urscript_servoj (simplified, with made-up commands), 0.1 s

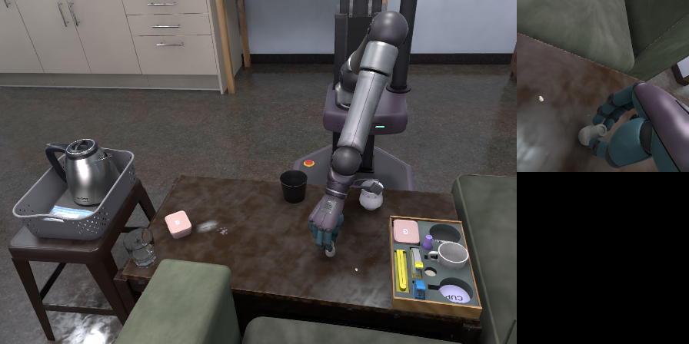R joints -16 48 -23 101 7 -1 23, 612 -44 42, 0 1 -100, 91 -42 0, 16, tips 15 32 124, 24 63 125, 6 63 125, -10 40 66, -21 39 60. Torso joints 324. Base. Camera 1445 7 908, -78 -22 -59, -21 97 -9
servoj([-0.2846, 0.8455, -0.4055, 1.7708, 0.1244, -0.0157, 0.4037])
rq_move(213)
set_thumb([0.015, 0.032, 0.124])
set_index([0.024, 0.063, 0.125])
set_middle([0.006, 0.063, 0.125])
set_ring([-0.010, 0.040, 0.066])
set_little([-0.021, 0.039, 0.060])
set_torso([0.324])
set_base([0.000, 0.000, 0.0000])

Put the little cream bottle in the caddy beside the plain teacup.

rq_move(232)
set_thumb([0.015, 0.036, 0.124])
set_index([0.024, 0.058, 0.125])
set_middle([0.006, 0.059, 0.125])
set_base([0.000, 0.000, 0.0001])
